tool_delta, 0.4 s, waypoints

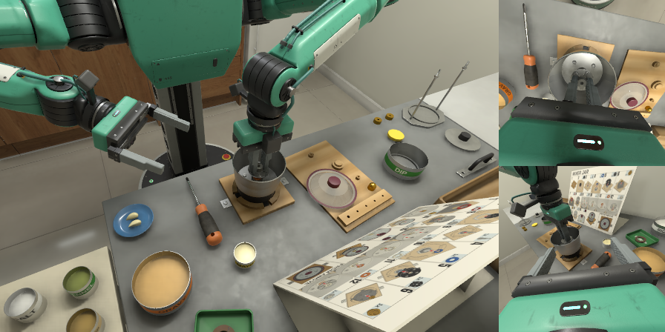R -127 368 382, 94 26 -23, -23 0 -97, 110. L 47 448 415, 0 100 0, 89 1 45, 17. Base. Camera 550, 4 74 67, 100 -6 0

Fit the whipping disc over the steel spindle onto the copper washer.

R500500500 L500500503500500500494 B500500500
